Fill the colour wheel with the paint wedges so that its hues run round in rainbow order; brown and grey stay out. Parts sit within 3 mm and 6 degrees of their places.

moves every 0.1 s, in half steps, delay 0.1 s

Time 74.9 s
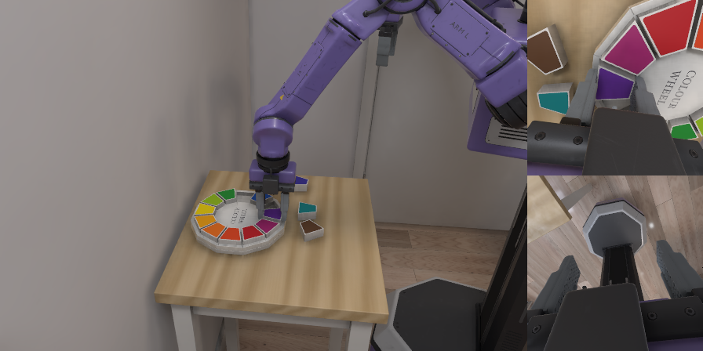C531 R578580529500600500539500592094e634519592 L504644444500600500401500513041e558525448

hold
hold
L500500500500498500517
hold
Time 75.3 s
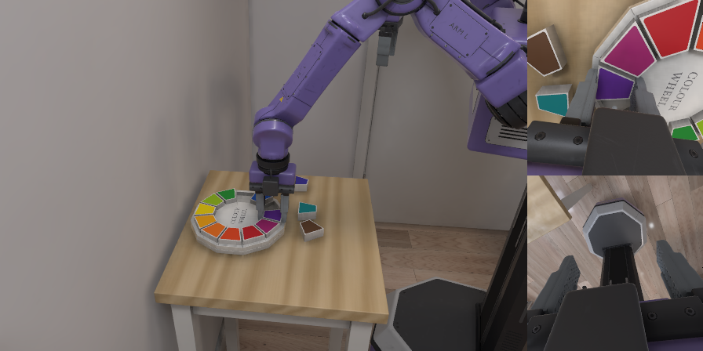C531 R578580529500600500539500592094e634519592 L504645444500600500401500513056e558525448

hold
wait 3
L500482500
L504464502
L518454509
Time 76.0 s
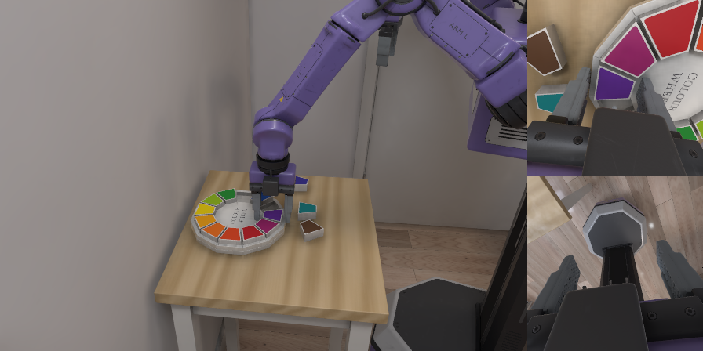C531 R578580529500600500539500592094e634519592 L504643444500600500401500512058e559524448

L539458519
L577478539
L604496554
L602514554500498498500
